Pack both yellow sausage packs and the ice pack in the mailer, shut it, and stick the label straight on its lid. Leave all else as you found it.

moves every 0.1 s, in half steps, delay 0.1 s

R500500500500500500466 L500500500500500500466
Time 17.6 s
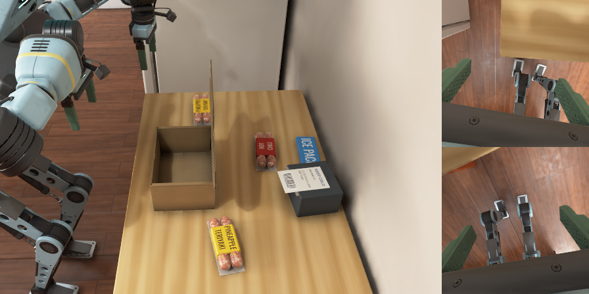C542 R412663465501600501488501401110e404621389 L441670548501600500488500401110e414628618

R498524498518510516500 L512506497500508500500
R496558496549526539500 L531514492500520500500
R497578490566540551500 L551520486502530500500
R496576484566548553500e413618401 L561526483502538500500
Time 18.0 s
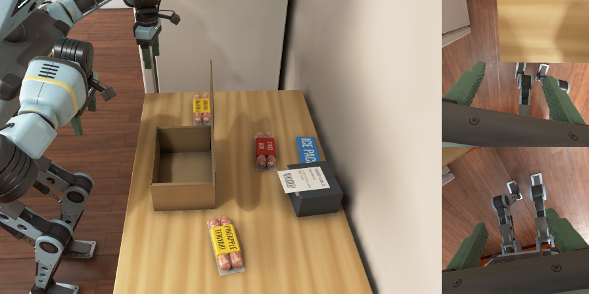C542 R412671464484596524474519405076e401631382 L446672547500600500479500402076e415629617

R494566481560554550500 L564528483500542500500
R495560474555562546500 L567528485500544498500
R498554466549570543500 L567528485502544498500
R504548459543576542500 L566528483502544498500e528510463
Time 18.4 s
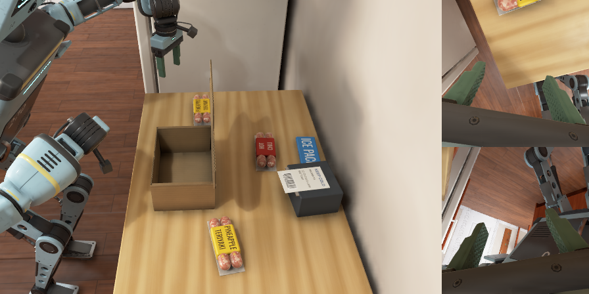C542 R411683460473570566434537435076e379654363 L458677543501600500453500412076e422632610

R509536455536580538500 L566528483502544500500e528508459
R515526450532582537500 L567528485502544500500e527510457
R526510447530584537500 L567528485500542498500
R538496447530584535500 L569526484500542498500
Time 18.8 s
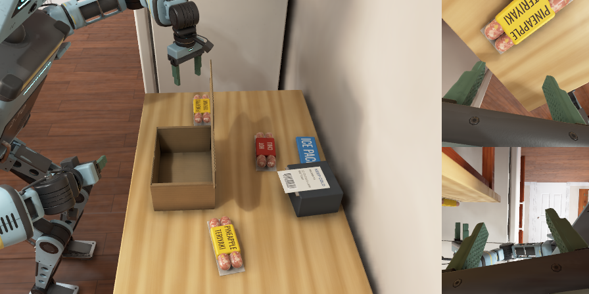C542 R413692449511540591402520503076e350656354 L475683539501600501424501435076e428635601

R551482448532584535500 L561524485500540498500
R562470447536582534500 L549520487502532498500
R576462445540580536500 L531514492502520498500
R588460442544578535500 L514506498
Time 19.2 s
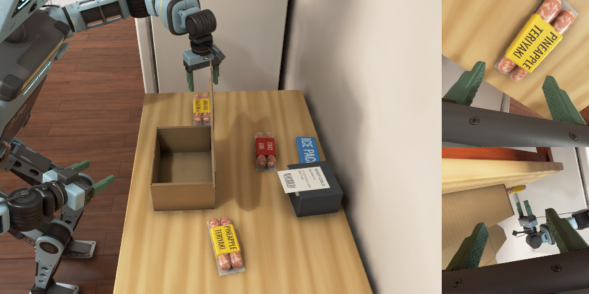C542 R423689438551528581417492555076e333650354 L486688536502600501411502455076e433638592

R598464439547576539500 L504502500500502500500
R606470436547572541500
R611478429547570545500 L500500500
R612486423544570549500
